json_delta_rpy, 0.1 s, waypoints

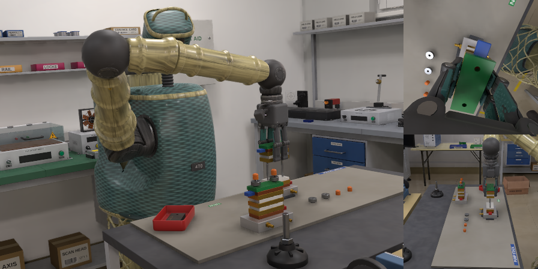R 543 24 139, 0 1 -100, -100 7 1, 40. Camera 1482 -972 410, -78 61 -15, 62 78 -6

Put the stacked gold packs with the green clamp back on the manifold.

{"arm": {"position": {"x": 0.0, "y": 0.0, "z": -16.4}, "rotation": {"roll": 0.0, "pitch": -0.1, "yaw": -0.4}, "grip": 0.27}}
